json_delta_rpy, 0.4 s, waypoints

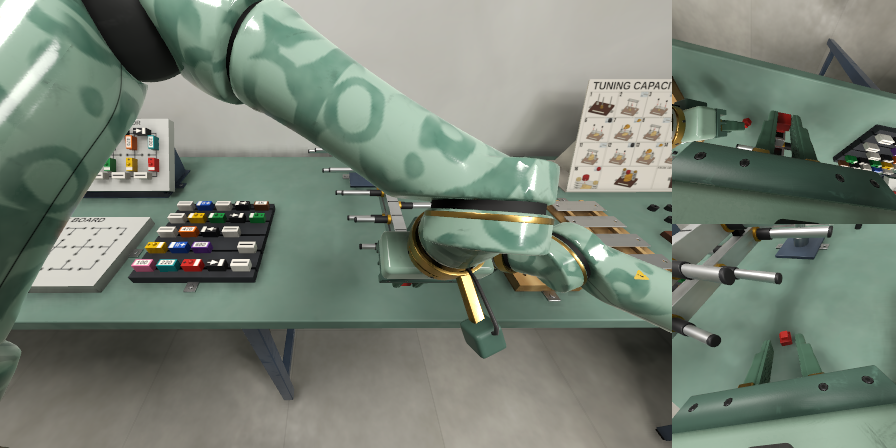R 609 -73 54, 52 62 -59, 76 -65 -1, 32. L 444 -13 123, 33 11 -94, -30 95 1, 19. Base. Head 17 43. Camera 212 24 432, 70 22 -68, 29 -96 0

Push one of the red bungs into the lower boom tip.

{"right": {"position": {"x": 0.3, "y": 0.7, "z": 0.7}, "rotation": {"roll": -0.1, "pitch": 0.0, "yaw": 0.4}}, "left": {"position": {"x": 19.1, "y": 5.9, "z": 2.0}, "grip": 0.00}, "base": {"forward": -0.1, "left": 0.4, "turn_left": 0.0}}
